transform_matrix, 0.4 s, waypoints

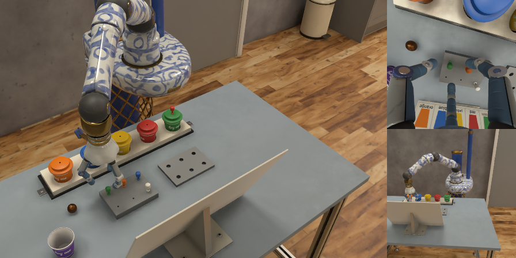R 513 -389 85, -1 0 -100, 26 97 0, 61, tips 0 -39 147, 33 19 147, -34 19 146. Base. Camera 1257 -663 949, -59 46 -66, 59 81 4
matrix: -0.965 0.261 -0.006 0.513 0.261 0.965 0.003 -0.389 0.007 0.002 -1.000 0.085; gripper: 0.061; thumb: 0.000 -0.039 0.147; index: 0.033 0.019 0.147; middle: -0.034 0.019 0.146
base: 0.000 0.000 0.000

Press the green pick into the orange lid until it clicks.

matrix: -0.969 0.246 0.002 0.521 0.246 0.969 -0.002 -0.390 -0.002 -0.001 -1.000 0.080; gripper: 0.062; index: 0.033 0.020 0.147
